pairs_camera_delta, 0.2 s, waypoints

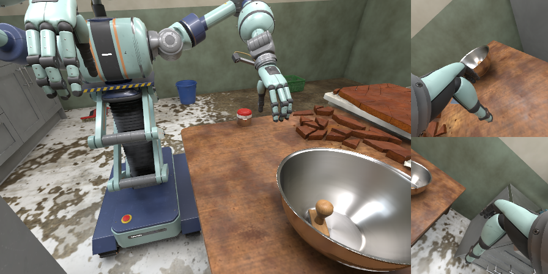R -210 -101 340, 4 85 53, 21 51 -84, 96, tips 15 -12 123, 21 106 124, 4 106 125, -13 107 122. L 191 -74 596, 7 92 38, -20 -36 91, 90, tips 15 5 125, 21 -99 126, 4 -99 125, -12 -99 122. Camera 1007, -5 -85 -53

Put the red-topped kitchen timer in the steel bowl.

R: position x=+0 y=-1 z=+0 rotation rx=-0.1 ry=+0.0 rz=-0.1 | L: position x=-4 y=-17 z=+38 rotation rx=-1.0 ry=+5.9 rz=+2.7 grip=-1 index index_x=+0 index_y=+0 index_z=+0 middle middle_x=+0 middle_y=+0 middle_z=+0 ring ring_x=+0 ring_y=+0 ring_z=+0
